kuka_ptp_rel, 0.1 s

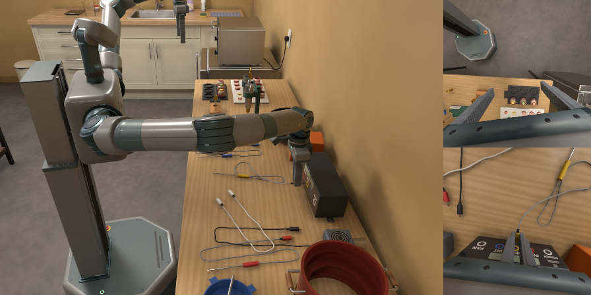R joints 114 42 -123 78 108 -73 42, 722 -376 57, 10 -2 -100, 21 98 1, 11. L joints -3 124 18 86 124 -104 7, 445 573 342, 0 0 -100, 0 100 0, 128. Torso joints 602. Base. Camera 229 -1222 814, 20 81 -55, 97 -23 1

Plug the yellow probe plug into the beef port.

R: GRIP(0.0)
